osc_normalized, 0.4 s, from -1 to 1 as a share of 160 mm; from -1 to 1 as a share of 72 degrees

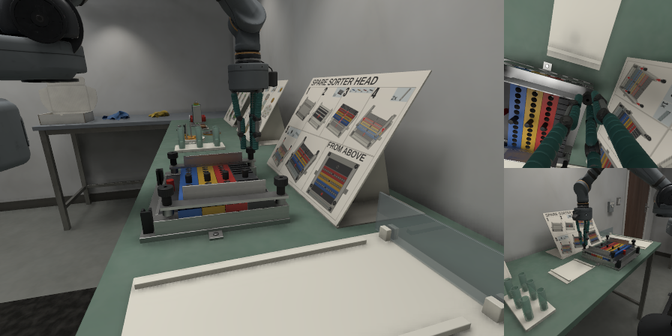R 612 6 99, 0 -1 -100, 87 49 0, 23. Base. Camera 136 -510 248, 65 70 -30, 73 -69 -2

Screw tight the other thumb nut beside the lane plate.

[0.002, -0.003, 0.005, 0.004, -0.006, -0.685, 0.78, 0.000, 0.000, 0.000]
